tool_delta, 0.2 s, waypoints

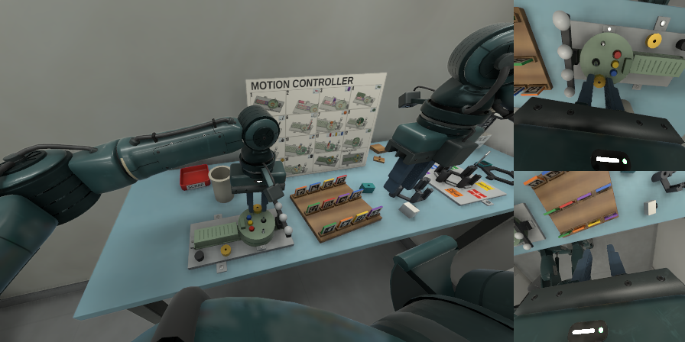R 277 238 244, 1 100 -1, 97 -1 23, 28. L 1 345 274, 0 100 0, -100 0 -9, 20. Base. Head -19 40. Camera 412, 0 64 76, 100 0 0

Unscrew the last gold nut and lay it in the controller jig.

R500500500 L500500500499500441480 B500500500
